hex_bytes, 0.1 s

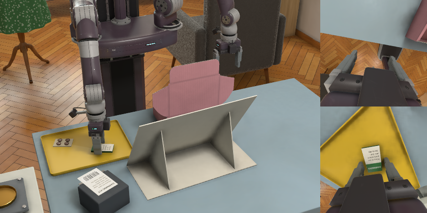R -246 1024 1394, 0 100 -1, -4 -1 -100, 61. L 273 915 1817, 0 100 0, -94 0 -35, 94. Base. Camera 1044, -1 52 85, 100 2 0

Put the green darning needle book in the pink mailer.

80080080080080080059C800800800800800800000800800800
